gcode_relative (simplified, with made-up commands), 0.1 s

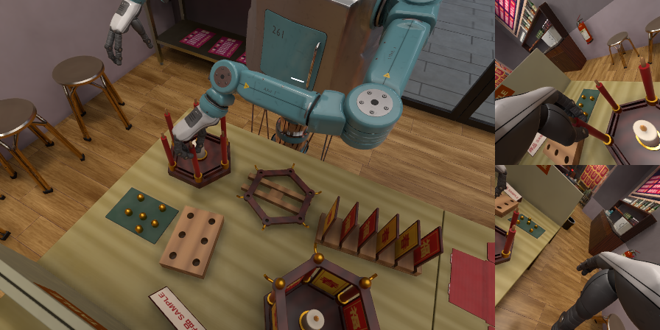R 400 -380 1035, 0 0 -100, 100 0 0, 96, tips 15 -12 123, 24 105 124, 6 106 125. L 506 -14 960, 0 -3 -100, -95 30 -1, 7, tips 14 -35 125, 24 -57 126, 6 -57 125. Base. Camera 762 377 1500, -47 -38 -80, -66 75 3

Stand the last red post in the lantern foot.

T2 G91 G1 X0.0 Y0.0 Z-4.6 A0.0 B0.0 C0.0 S0.0
